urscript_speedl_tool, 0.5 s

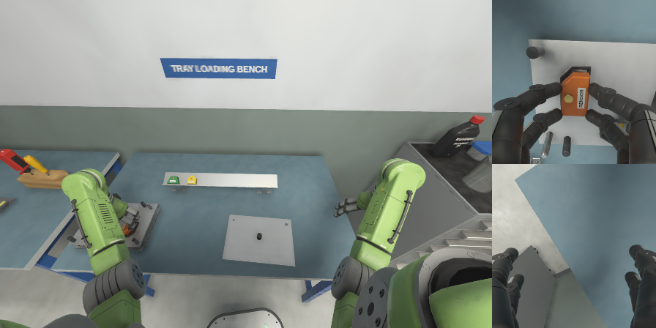R 417 611 313, 0 100 0, -88 0 47, 126, tips 18 -74 147, 18 74 147, -18 74 147, -18 -74 147. L -471 661 322, 0 100 0, -100 0 2, 28, tips 19 23 146, 18 -22 146, -18 -22 146, -18 22 146. Base. Camera 750, 0 71 70, 100 0 0

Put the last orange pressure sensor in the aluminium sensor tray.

speedl(in_tool([0.000, 0.000, 0.000, 0.00, 0.00, 0.00]), a=5) # right
rq_move(0) # right
set_thumb([0.000, 0.000, 0.000]) # right
set_index([0.000, 0.000, 0.000]) # right
set_middle([0.000, 0.000, 0.000]) # right
set_ring([0.000, 0.000, 0.000]) # right
speedl(in_tool([-0.002, -0.001, 0.018, 0.00, 0.02, 0.00]), a=5) # left
rq_move(227) # left
set_thumb([0.000, 0.000, 0.000]) # left
set_index([0.000, 0.000, 0.000]) # left
set_middle([0.000, 0.000, 0.000]) # left
set_ring([0.000, 0.000, 0.000]) # left
set_base([0.000, 0.000, 0.000])
